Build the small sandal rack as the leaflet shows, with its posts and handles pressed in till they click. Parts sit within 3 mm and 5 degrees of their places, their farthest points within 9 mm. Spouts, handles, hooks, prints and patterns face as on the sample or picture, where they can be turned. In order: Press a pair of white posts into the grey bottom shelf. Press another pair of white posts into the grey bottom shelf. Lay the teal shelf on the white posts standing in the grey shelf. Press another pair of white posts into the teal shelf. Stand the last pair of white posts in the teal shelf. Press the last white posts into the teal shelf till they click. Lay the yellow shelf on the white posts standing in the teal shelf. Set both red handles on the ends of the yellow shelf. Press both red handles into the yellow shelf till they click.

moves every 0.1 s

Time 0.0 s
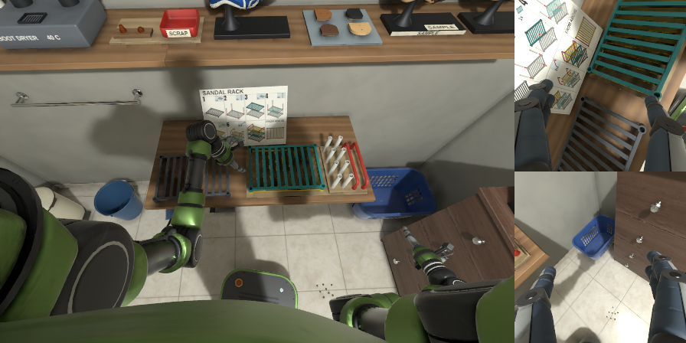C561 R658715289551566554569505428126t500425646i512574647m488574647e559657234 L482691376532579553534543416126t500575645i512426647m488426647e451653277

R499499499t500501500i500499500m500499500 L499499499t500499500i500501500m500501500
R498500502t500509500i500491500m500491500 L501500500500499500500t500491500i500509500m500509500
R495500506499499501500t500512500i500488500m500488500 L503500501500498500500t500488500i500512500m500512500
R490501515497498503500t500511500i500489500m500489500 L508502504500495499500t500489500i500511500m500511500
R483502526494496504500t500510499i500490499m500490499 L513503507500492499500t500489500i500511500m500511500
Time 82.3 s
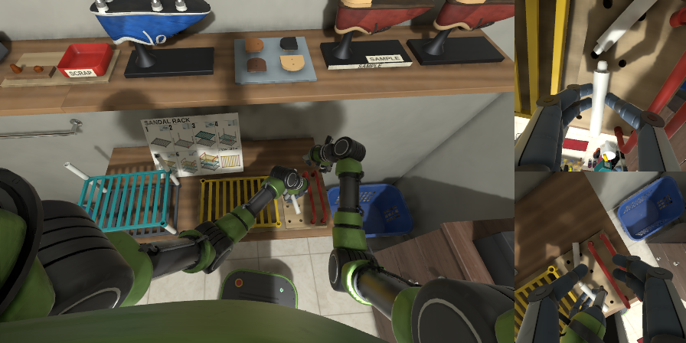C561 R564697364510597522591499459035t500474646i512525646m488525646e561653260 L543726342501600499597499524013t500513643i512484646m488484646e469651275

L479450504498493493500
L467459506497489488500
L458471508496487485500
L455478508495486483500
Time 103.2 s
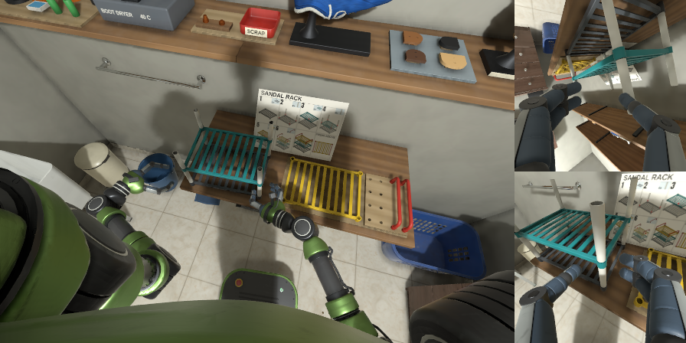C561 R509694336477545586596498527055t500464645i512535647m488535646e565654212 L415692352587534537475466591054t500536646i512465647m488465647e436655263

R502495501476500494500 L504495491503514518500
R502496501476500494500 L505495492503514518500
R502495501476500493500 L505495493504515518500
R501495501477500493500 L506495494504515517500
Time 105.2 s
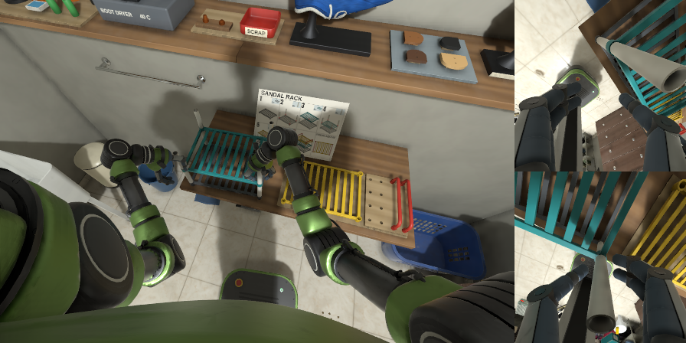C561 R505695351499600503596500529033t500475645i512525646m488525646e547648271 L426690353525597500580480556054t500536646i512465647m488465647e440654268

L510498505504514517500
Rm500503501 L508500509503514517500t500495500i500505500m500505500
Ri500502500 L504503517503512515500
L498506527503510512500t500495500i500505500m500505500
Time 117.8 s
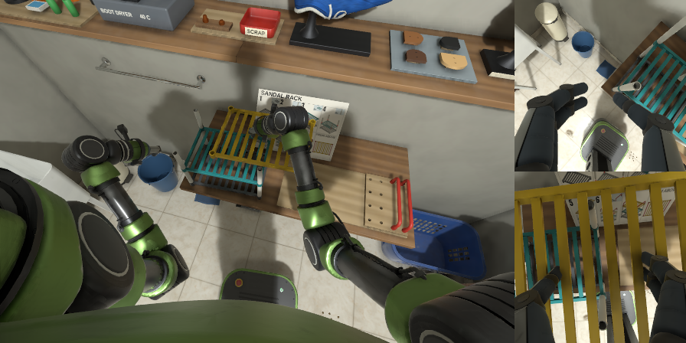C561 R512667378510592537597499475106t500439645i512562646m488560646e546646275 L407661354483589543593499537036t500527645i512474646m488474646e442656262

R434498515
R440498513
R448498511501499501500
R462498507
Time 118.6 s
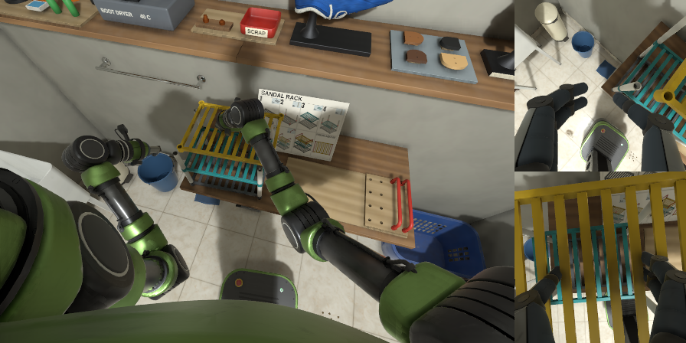C561 R484667385509592538597500476106t500439645i512562646m488560646e533638284 L407661354483589543593499537036t500527645i512474646m488474646e442656262

hold
hold
R497499499501500500500
R492500500
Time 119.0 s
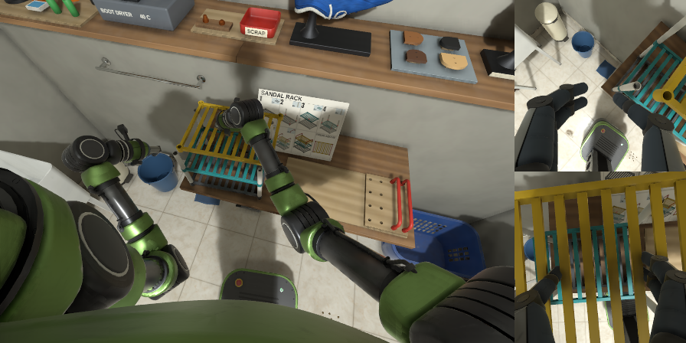C561 R483667385509592539597500476106t500439645i512562646m488560646e533638284 L407661354483589543593499537036t500527645i512474646m488474646e442656262

R485502502
R480504503
R481505503
R485507501
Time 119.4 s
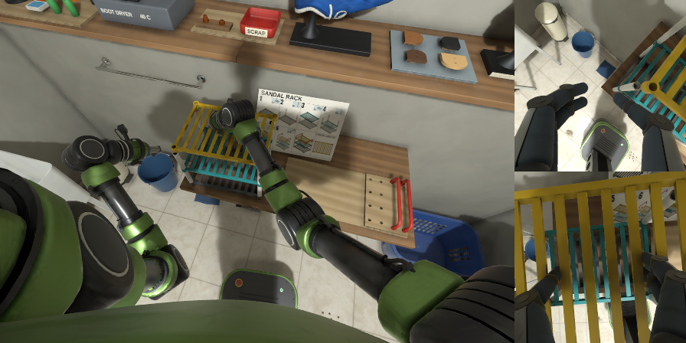C561 R477669387509592539597500476106t500439645i512562646m488560646e530636286 L407661354483589543593499537036t500527645i512474646m488474646e442656262

R491507500
R496508499
R500508499
R501509498
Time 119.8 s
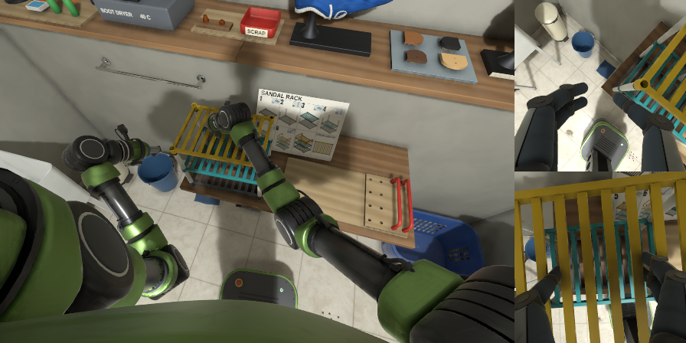C561 R475673387509592539597500476106t500439645i512562646m488560646e529635286 L407661354483589543593499537036t500527645i512474646m488474646e442656262

R501508498
R501508498
hold
R501502499
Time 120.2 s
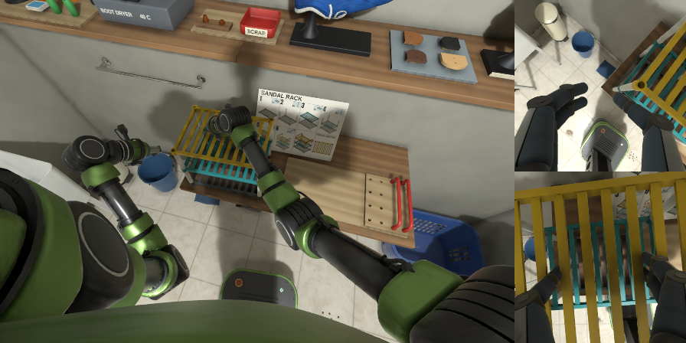C561 R475675387509592539597500476106t500439645i512562646m488560646e529635286 L407661354483589543593499537036t500527645i512474646m488474646e442656262

hold
R501500499
hold
hold
R501498499
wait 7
R501499498t500522502i500482502m500484502 L501496499t500496500i500504500m500504500
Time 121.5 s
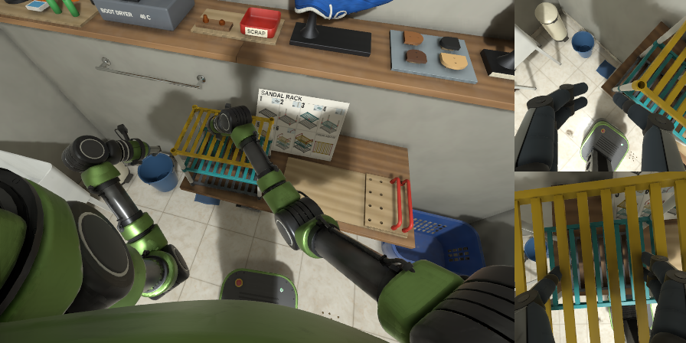C561 R475675387509592539597500477106t500439645i512562646m488560646e529635286 L407661354483589543593499537036t500527645i512474646m488474646e442656262

R501500498t500506501i500495501m500495501 L502491499t500490497i500508498m500508498
R501499498t500499500i500501500m500501500 L505482499t500498500i500502500m500502500
R501498499t500498500i500502500m500502500 L510476499t500489497i500508498m500508498
R501497499t500497500i500503500m500503500 L523475499t500477490i500518494m500518494
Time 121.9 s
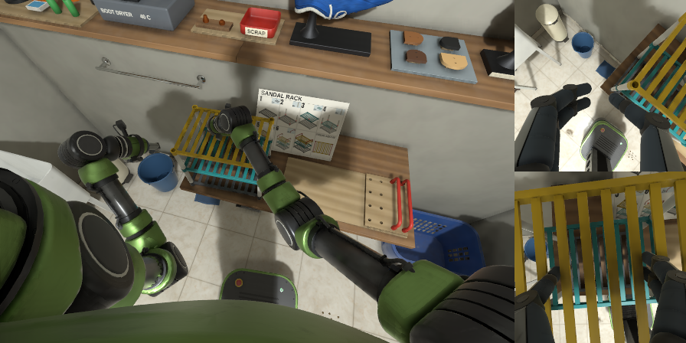C561 R475675387509592539597500476111t500436645i512565646m488563646e529635286 L409655354483588543593499537021t500518643i512481645m488481645e441655264

R501495499 L536478499500501500500t500495499i500504499m500504499
R501492499t500498500i500502500 L548486499t500509503i500494502m500494502
R502487498t500499500i500499500 L555492499499502500500t500517507
R501481498 L558497500t500511504i500492503
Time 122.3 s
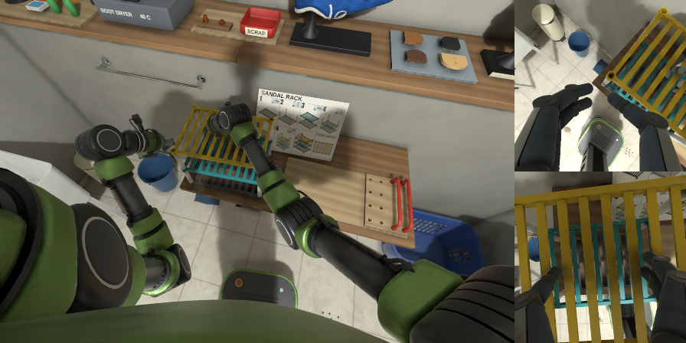C561 R475672387509592539597500476115t500434645i512566646m488565646e529635286 L425651354483589543593500536024t500521645i512480646m488480646e444656263

R501476497 L559498500499502500500
R500468494 L559499500
R502463489500499500500t500506501i500494501m500494501 L559499499500502500500
R516463486500497500500t500514501i500486501m500486501 L559499499500502499500
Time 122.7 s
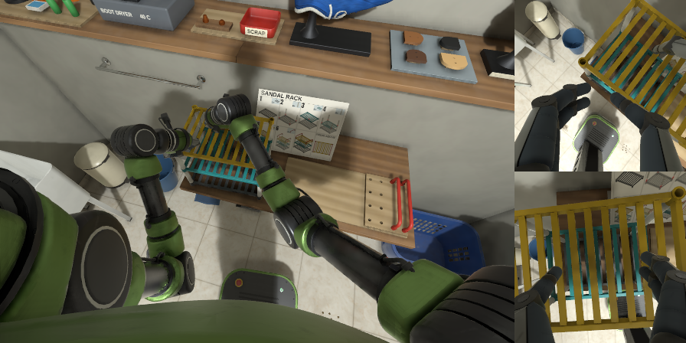C561 R475662385509592539597501477109t500436645i512563646m488562646e528634286 L444651354484589542594501534028t500523646i512478647m488479646e448656259

R533470484500495500500 L559499499500503499500
R551481484501493500500t500511500i500488500m500488500 L560499499
R562490486501492500500t500511500i500489500m500489500 L560499500499502500500
R568497487500492500500t500511500i500489500m500489500 L560499500499502500500
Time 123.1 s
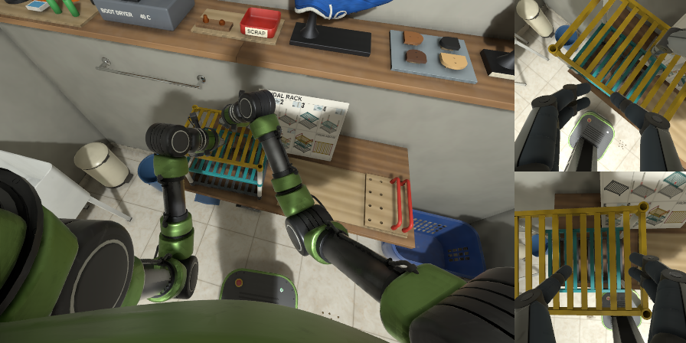C561 R492656380505591541599501485079t500452646i512547647m488547647e536640283 L464650355485589542595501532028t500523646i512478647m488478646e450656259

R570500487500491500500t500511500i500488500m500488500 L559499500
R569503487500491499500t500511500i500488500m500488500 L559499500500502499500
R568507487500491499500t500511500i500488500m500488500 L559499499500502499500
R567513487500491499500t500512500i500488500m500488500 L558500499500502499500
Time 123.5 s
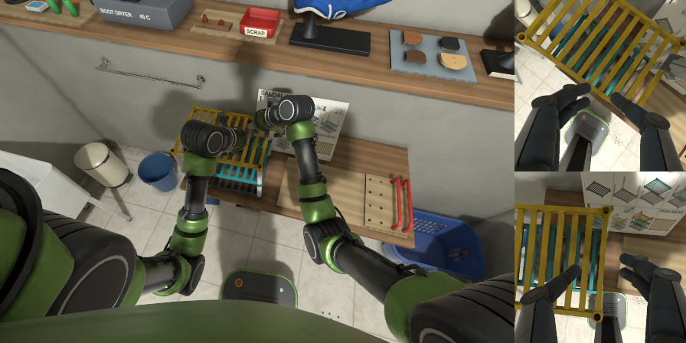C561 R514657376501591541600501495052t500465646i512534647m488533647e547645278 L484651354486590542595501530028t500523646i512478647m488478646e452656263

R566519488500492500500t500512500i500488500m500488500 L558499499500502499500
R564525488500492500500t500506499i500496499m500496499 L558501500499502499500
R561529489500492500500t500521493i500484496m500484496 L559502500499502499500
R558535489500492500500t500503499i500498499m500498499 L558507500499502500500
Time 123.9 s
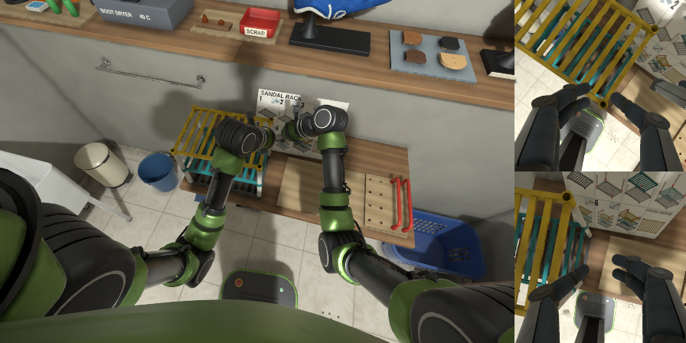C561 R536666372497591542600501505024t500480643i512522645m488521645e556649271 L503651355487590541596501528028t500523646i512478647m488478646e458655268

R555539490501493499500t500518494i500486496m500486496 L556513499500502500500
R552543490501493499500t500494503i500502502m500503502 L551522499500502499500
R551545490501494499500t500509498i500493499m500493499 L546530499500502499500
R550546490500494500500t500491504i500505503m500506503 L537539499
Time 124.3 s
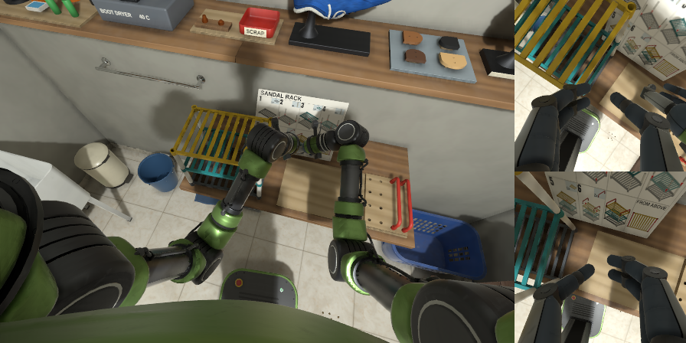C561 R553680369494590542599500513015t500485643i512517645m488517645e561651265 L520659355488590541596501527028t500523646i512478647m488478646e463654270

R549547490500494500500i500504501 L529546499
R549546490500494500500 L520552499
R548545491500494499500 L512555499500501499500
R544540492500494499500m500501500 L506557499
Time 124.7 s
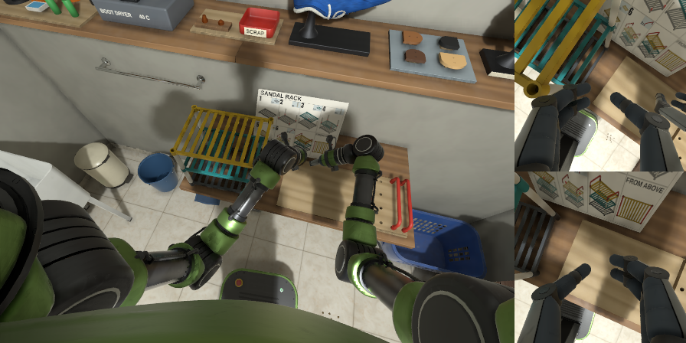C561 R570696366491590542598501521027t500478646i512522646m488522647e566651264 L527677355488591541597501526028t500523646i512478647m488478646e462654267

R537535493500495499500 L502558499
R527525494500496500500 L499556499
R518517495 L498554498
R509508497 L498546498
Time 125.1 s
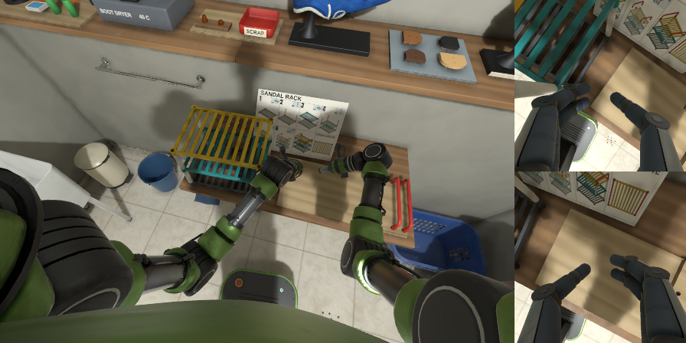C561 R579705364489590541597501525028t500477646i512522646m488522647e570650265 L528696355489591541597501526028t500523646i512478647m488478646e459655264

R504503498 L499538499
L499527499
L499518499
L499510499
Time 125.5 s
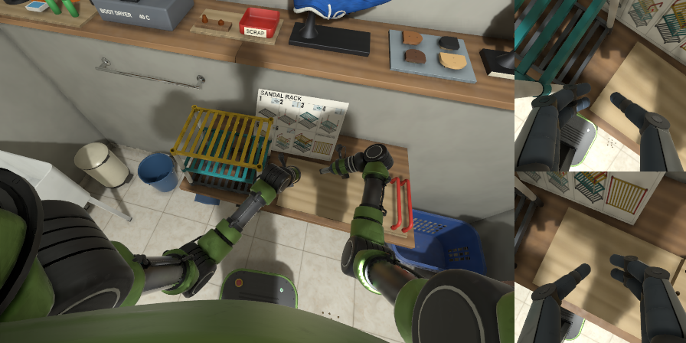C561 R580706364489591541597501525028t500477646i512522646m488522647e570650265 L528705355489591541597500525028t500523646i512478647m488478646e459655263

hold
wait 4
L499499499
R498499499 L498499499
hold
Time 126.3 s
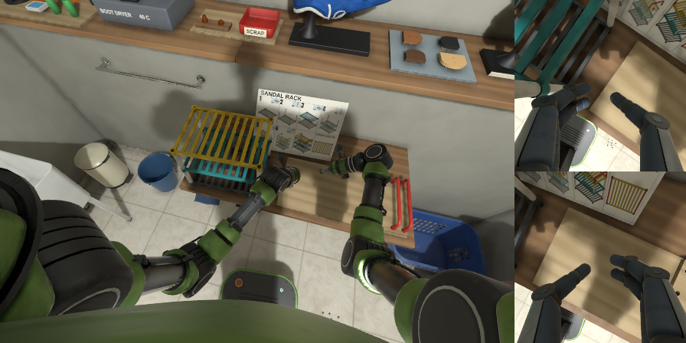C561 R580706364489591541597501525028t500477646i512522646m488522647e570650265 L528706355489591541597500525028t500523646i512478647m488478646e459655263

hold
hold
B500499499
B502495493
B506487480
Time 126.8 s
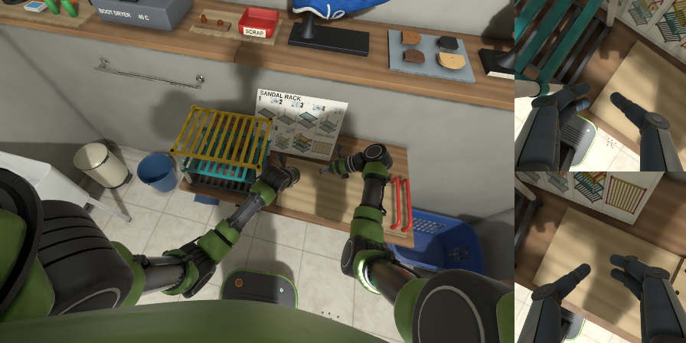C561 R580705364489591541597500525028t500477646i512522646m488522647e571650266 L528706355489591541597500525028t500523646i512478647m488478646e459655263

R501500500 B510476465
B514467453
B517460443
B518454434
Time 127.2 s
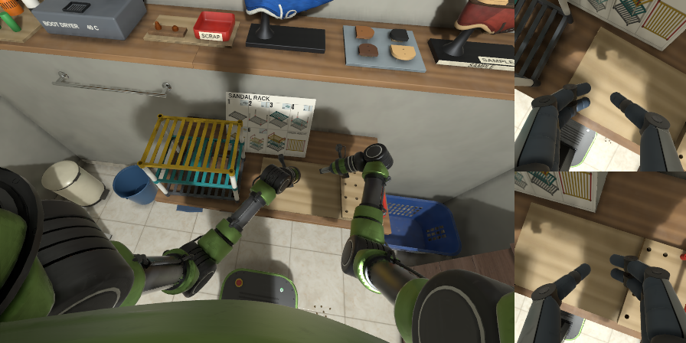C561 R581705365489591541597500525028t500477646i512522646m488522647e572650266 L529706355489591541597500525028t500523646i512478647m488478646e461655263

B519450429
R499498496 B519450427
B519451428
B518454433
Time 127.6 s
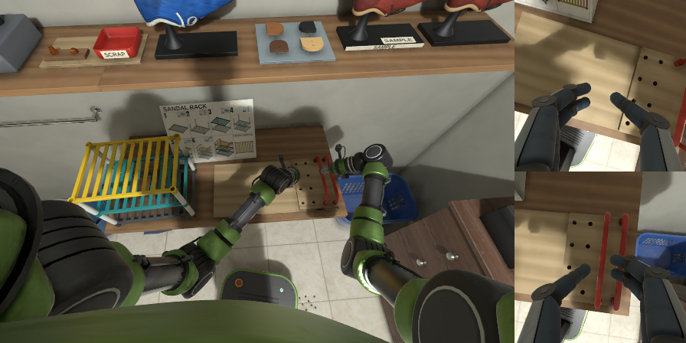C561 R579706364489591541597501525028t500477646i512522646m488522647e569650264 L527706354489591541597500525028t500523646i512478647m488478646e458655262

B516459440
B514466449
B511474461
B507483475
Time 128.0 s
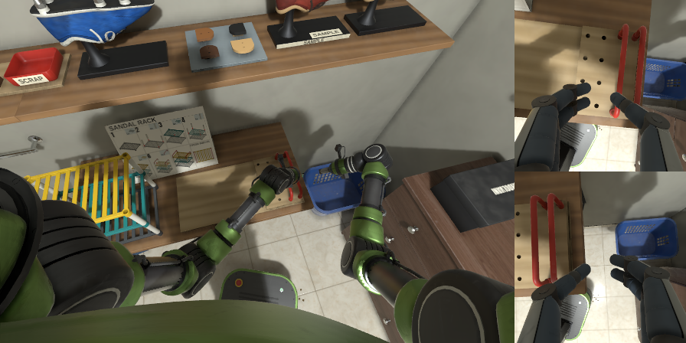C561 R578706364488590541597501525028t500477646i512522646m488522647e568650265 L526706354489591541597501525028t500523646i512478647m488478646e456655262

B503492489
hold
hold
hold
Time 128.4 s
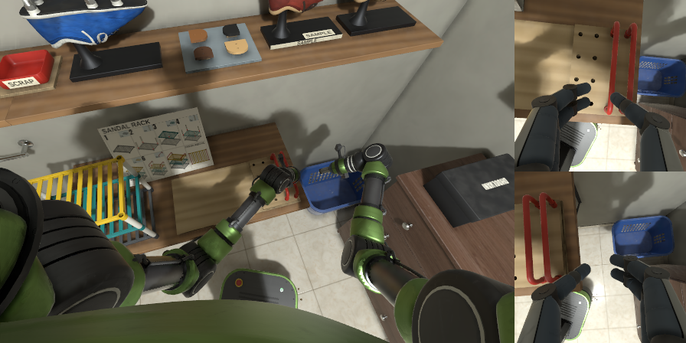C561 R581705365489591541597500525028t500477646i512522646m488522647e573650267 L529705355490591541597500525028t500523646i512478647m488478646e462655264

hold
hold
hold
hold
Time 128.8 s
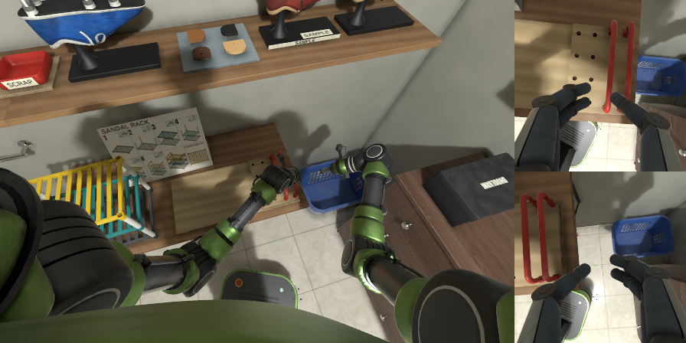C561 R581705365489590541597500525028t500477646i512522646m488522647e572650268 L529705356489590541597500525028t500523646i512478647m488478646e461655265

hold
hold
hold
hold
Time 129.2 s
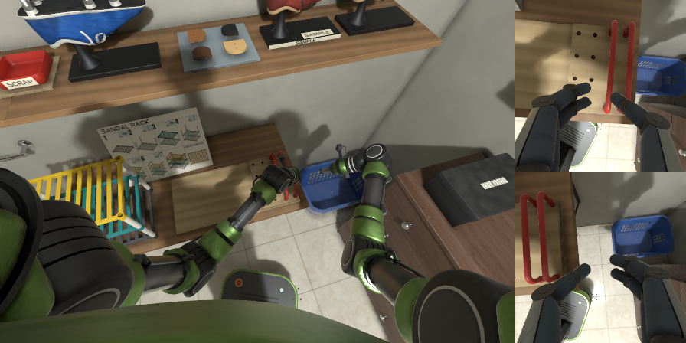C561 R581705365489590541597500525028t500477646i512522646m488522647e573650267 L529705355489591541597500525028t500523646i512478647m488478646e461655264

hold
L501503505
L502506510
L503510520
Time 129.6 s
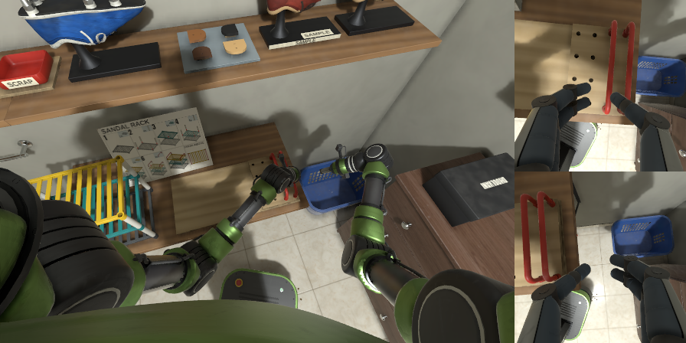C561 R581705365489590541597500525028t500477646i512522646m488522647e573650267 L529706357489591541597500525028t500523646i512478647m488478646e462655266

L504514529
L505517535
L505517535
L504514529
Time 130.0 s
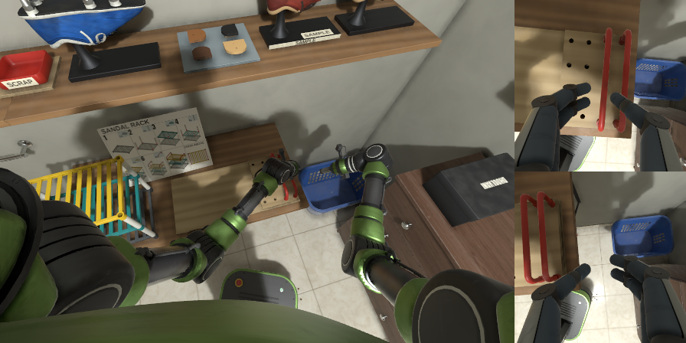C561 R581705365489590541597500525028t500477646i512522646m488522647e573650267 L530711367489591541597500525028t500523646i512478647m488478646e467653273

L503510520
L502506511
L502503505
hold
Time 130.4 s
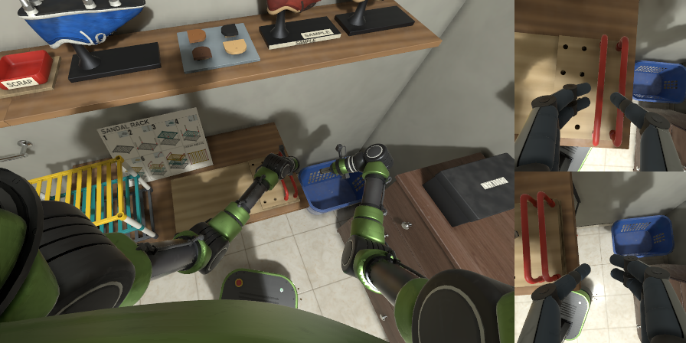C561 R581705365489590541597500525028t500477646i512522646m488522647e573650267 L531713372489591541597500525028t500523646i512478647m488478646e469652277

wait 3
L501502501
L503503502
hold
L503502502
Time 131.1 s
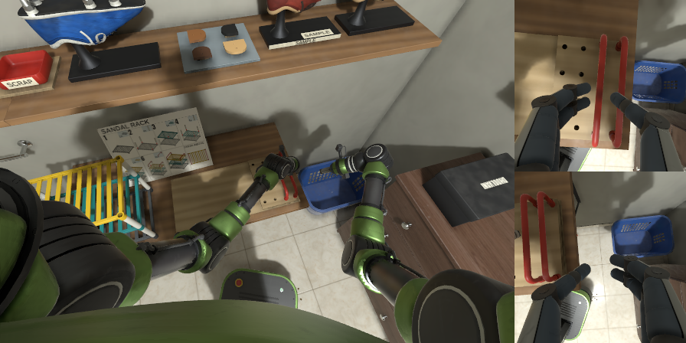C561 R581705365489590541597500525028t500477646i512522646m488522647e573650267 L531714372489591541597500525028t500523646i512478647m488478646e469652277

hold
hold
L500505502
L500510504
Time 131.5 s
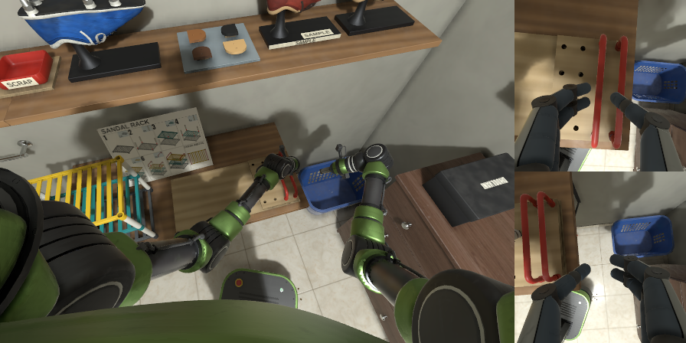C561 R581705365489590541597500525028t500477646i512522646m488522647e573650267 L531714372489591541597500525028t500523646i512478647m488478646e469652277

L499517506
L499522507
L498524506
L499523504t500496500i500504500m500503500
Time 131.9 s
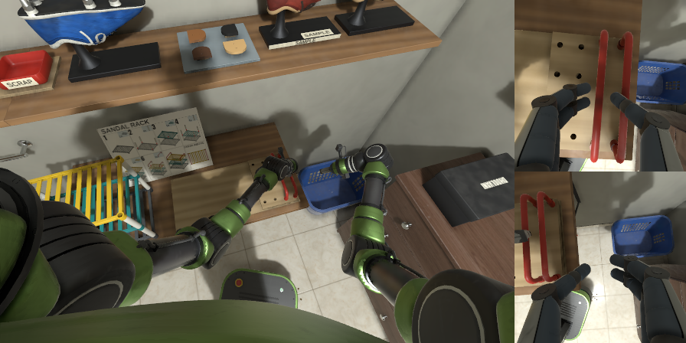C561 R581705365489590541597500525028t500477646i512522646m488522647e573650267 L531721374489591541597500525028t500523646i512478647m488478646e470651279

L499520502t500489500i500511500m500510500
L500516502t500496499i500503499m500502500
L501510501t500498500i500503500m500502500
Lt500496500i500504500m500504500
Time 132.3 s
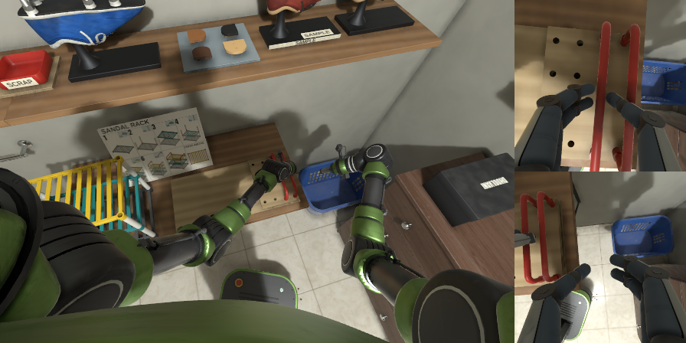C561 R581705365489590541597500525028t500477646i512522646m488522647e573650267 L530726374489591541597500525017t500517645i512484646m488483646e471650281

Lt500496500m500504500
Lt500495500m500504500
Lt500498499i500502499m500501500
Lt500492496i500506497m500505498
L501497500t500487494i500510495m500509496
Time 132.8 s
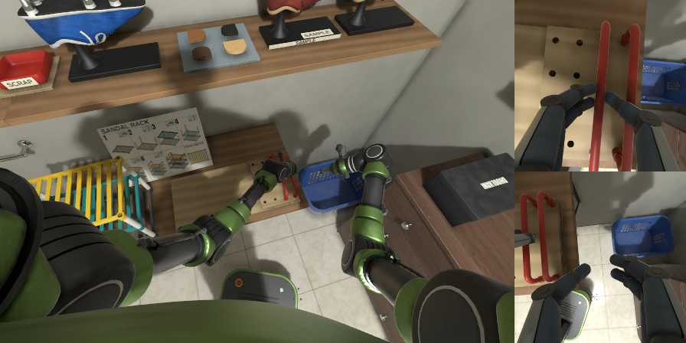C561 R581705365489590541597500525028t500477646i512522646m488522647e573650267 L530726374489591541597500525010t500514645i512487647m488486647e471650281

L501491501t500486493i500511495m500510495
R499501501 L501481501t500487495i500511496m500510496
R497502502 L501471501i500511496
R492503503 L498463500499501500500t500488495
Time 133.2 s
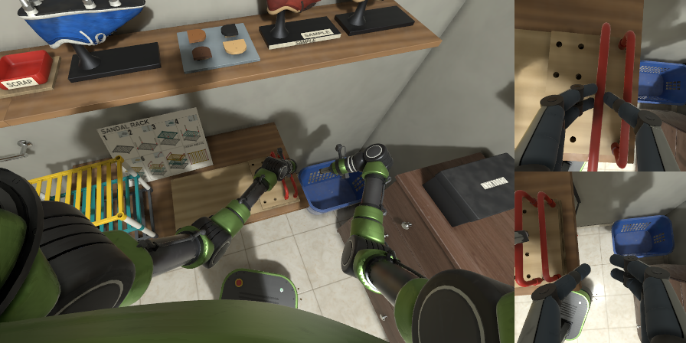C561 R581705365489590541597500525028t500477646i512522646m488522647e573650267 L530720374489591541597500525008t500512644i512488646m488487646e470651280

R487503504 L494457500500502500500
R481504505 L488452500500504500500
R475505506 L483447501500505500500
R469506508 L479443500500506501500
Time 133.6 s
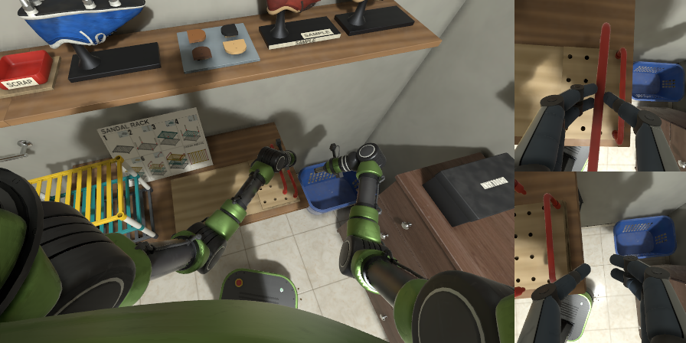C561 R575706367489591541597500525028t500477646i512522646m488522647e571650267 L527704374491591541598500522008t500512644i512488646m488487646e467652276

R465506509 L478441500499506501500
R462507510 L478441500499507501500
R460507510500499500500 L478441500499507500500
R459507510 L477441501500507500500
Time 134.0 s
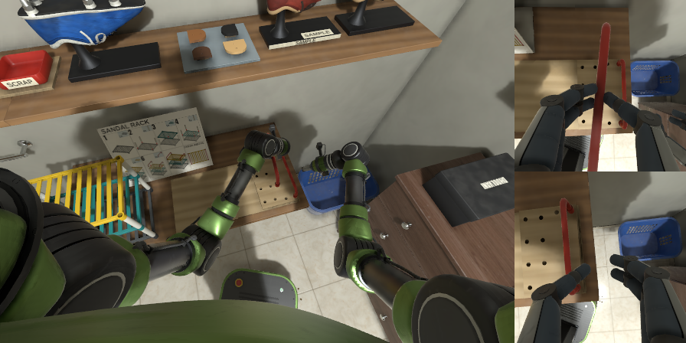C561 R562708370489591541597500525028t500477646i512522646m488522647e567651268 L519684374494591542599500514008t500512644i512488646m488487646e464653276

R460506511 L477441501500507500500
R464506510 L477441501500507501500
R468506508 L479443500500506501500
R474506506 L481449500500506501500
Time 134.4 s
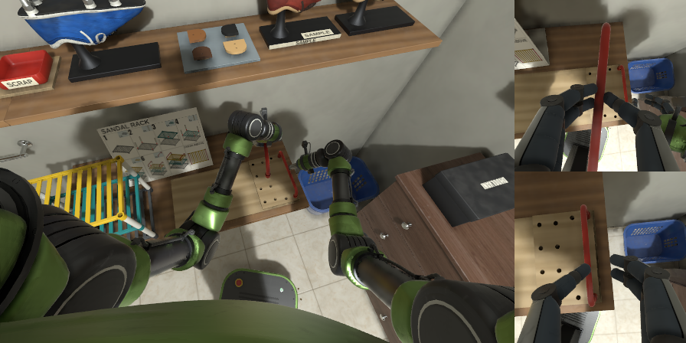C561 R549710373489591541597500526028t500477646i512522646m488522647e564650270 L511664374498591542600500506008t500512644i512488646m488487646e463652280

R480504505 L484457500
R486503504 L489469500499503500500
R492502503 L493479501499502500500
R496502502
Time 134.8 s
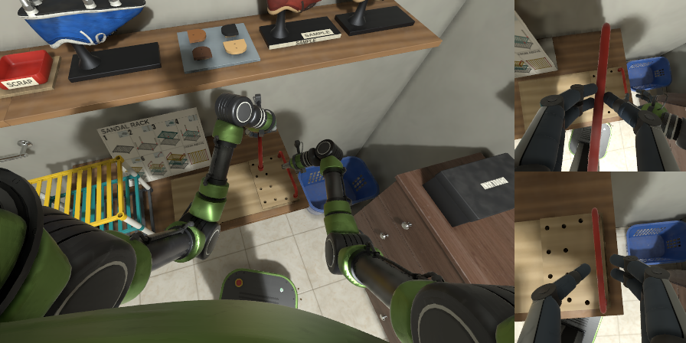C561 R543711374489591541597500526028t500477646i512522646m488522647e562650271 L506652374500591542600500501008t500512644i512488646m488487646e464650284

hold
hold
hold
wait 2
R502501501
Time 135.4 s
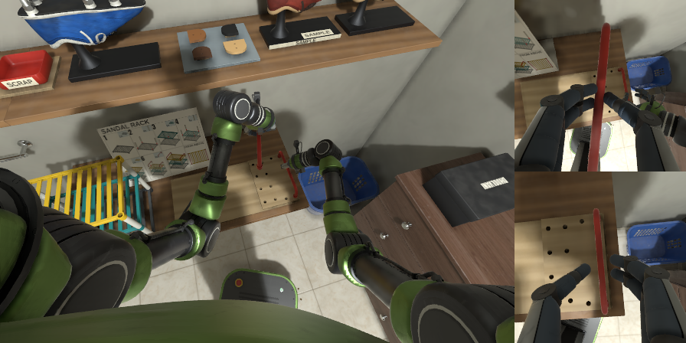C561 R543711374489591541597500526028t500477646i512522646m488522647e562649271 L506651374500591542600500501008t500512644i512488646m488487646e464650285

R503502502
hold
hold
hold
R501506502
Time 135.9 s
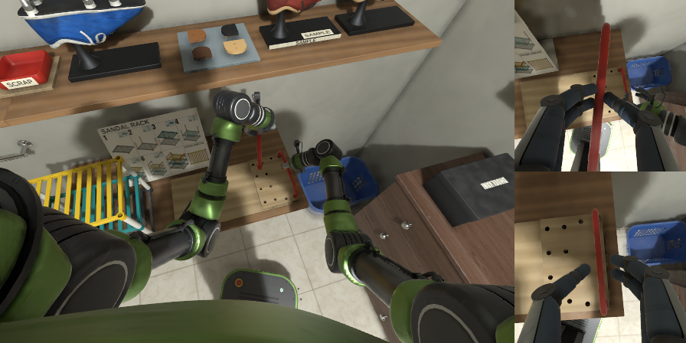C561 R543711375489591541597500526028t500477646i512522646m488522647e562649271 L506651374500591542600500501008t500512644i512488646m488487646e464650285

R500512503
R499522505
R498528507500499500500
R498530506
